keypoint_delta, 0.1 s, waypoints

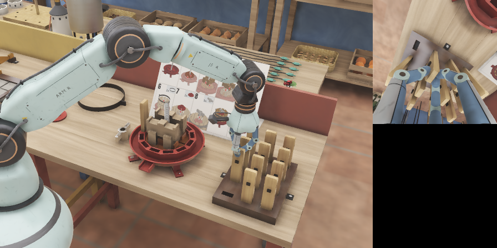R 177 794 992, 0 100 0, 44 0 90, 7, tips 0 -18 146, 4 6 144, -7 6 143. Base. Camera 946, 1 58 82, 100 -2 0

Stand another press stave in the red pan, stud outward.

R500446500502499504498499496t500522488i483483485m517487487 B500500500
